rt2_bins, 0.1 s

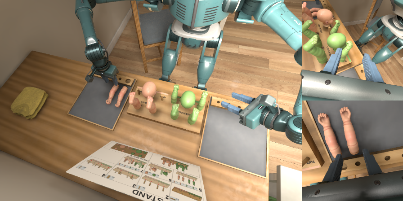R 466 -329 93, 0 0 -100, -3 -100 0, 45. L 487 211 220, -47 -73 -50, -83 55 -2, 46. Base. Camera 803 59 755, -39 -21 -90, -32 95 -8

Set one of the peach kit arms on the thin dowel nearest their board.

0 128 128 122 128 128 128 152 128 128 128 128 128 128 148 128 128 128
